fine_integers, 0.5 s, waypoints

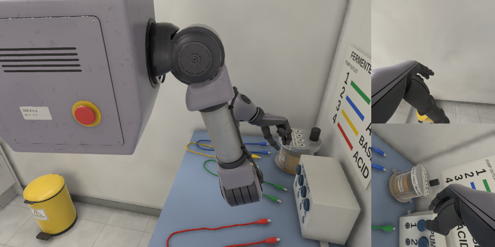R 341 -510 187, -39 -43 -82, 57 -81 15, 25, tips 15 27 124, 22 67 126, 5 67 125, -11 40 66, -27 38 60. L 569 236 288, 7 -3 -100, -92 -38 -5, 96, tips 15 12 123, 26 -105 124, 5 -106 125, -16 -106 122, -40 -102 103. Base. Camera -419 -249 713, 86 10 -50, 9 -100 -4
34123,-51029,18680,26133,7697,-7425,2479,1524,2679,12450,2219,6651,12587,500,6665,12546,-1128,3987,6629,-2704,3760,5955,56915,23608,28761,-25968,17395,-1182,9600,1502,1196,12309,2592,-10541,12444,500,-10618,12530,-1612,-10634,12168,-3972,-10202,10319,0,0,0

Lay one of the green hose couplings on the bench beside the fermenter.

30798,-51932,4063,23931,10350,-7650,2489,1528,2661,12452,2212,6649,12525,500,6652,12537,-1129,3986,6584,-2705,3760,5990,56900,23633,28760,-25965,17394,-1177,9600,1500,1195,12310,2592,-10540,12445,500,-10616,12531,-1612,-10633,12168,-3972,-10201,10319,-7,-10,0
